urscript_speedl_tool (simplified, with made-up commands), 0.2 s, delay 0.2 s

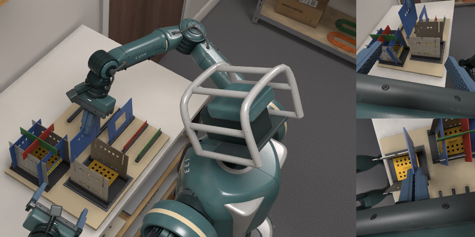R -111 1167 876, -19 93 -31, -86 0 52, 2. L -139 1145 630, 15 38 91, 86 41 -31, 110. Base. Camera 1416, 10 78 62, 99 -13 0

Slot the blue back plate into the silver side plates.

right: speedl(in_tool([-0.032, 0.000, 0.098, 0.00, 0.00, 0.00]), a=5)
right: rq_move(255)
left: speedl(in_tool([0.000, 0.000, 0.000, 0.00, 0.00, 0.00]), a=5)
left: rq_move(0)
set_base([0.000, 0.000, 0.00])
